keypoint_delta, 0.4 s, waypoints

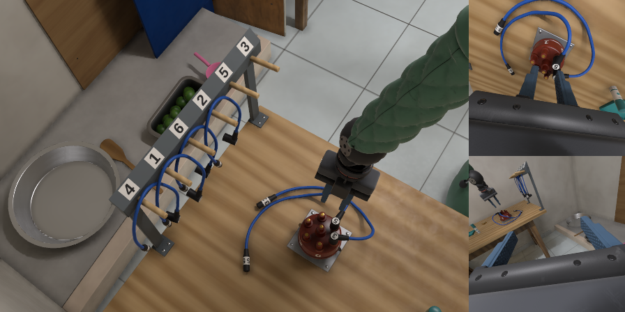R 463 1011 1081, -88 7 -48, -47 10 88, 110. L 106 1039 395, -20 97 -16, 89 11 -44, 30. Camera 1198, -9 89 44, 99 10 0

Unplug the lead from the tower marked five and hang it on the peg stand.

R499500500501500500501500500 L520522509490485459499496474
